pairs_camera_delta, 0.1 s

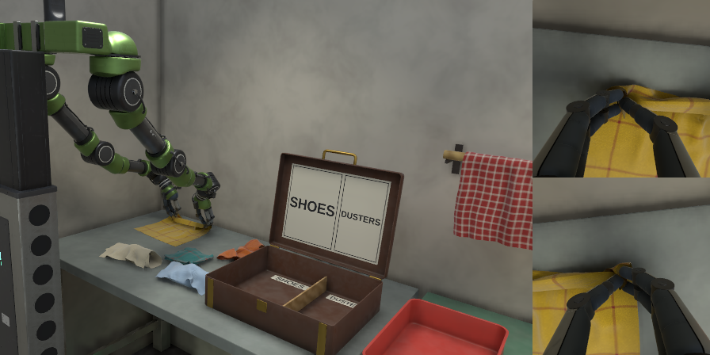R -277 211 2119, 11 89 44, 81 18 -56, 0, tips 0 -6 147, 12 6 148, -12 7 147. L -445 175 2236, 11 89 44, 81 18 -56, 0, tips 0 6 146, 12 -6 147, -12 -6 146. Base. Camera 1532, 5 -97 -23

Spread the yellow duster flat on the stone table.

R: position x=+1 y=-3 z=-1 thumb thumb_x=+0 thumb_y=+17 thumb_z=-8 index index_x=+0 index_y=-13 index_z=-6 middle middle_x=+0 middle_y=-12 middle_z=-5 | L: position x=+0 y=-3 z=-1 thumb thumb_x=+0 thumb_y=-15 thumb_z=-7 index index_x=+0 index_y=+11 index_z=-5 middle middle_x=+0 middle_y=+11 middle_z=-5 | base forward=+0 left=+0 turn_left=+0.0
